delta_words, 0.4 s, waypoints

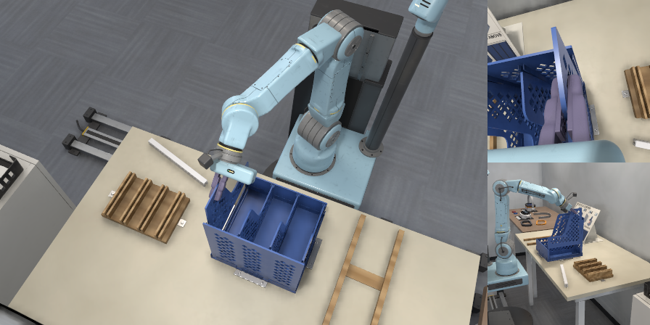R -78 930 467, -32 61 -72, -92 0 40, 3. Base. Camera 1252, -1 86 51, 100 1 0

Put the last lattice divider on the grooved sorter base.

R down 12 tipaway 0 close 3 B500500500
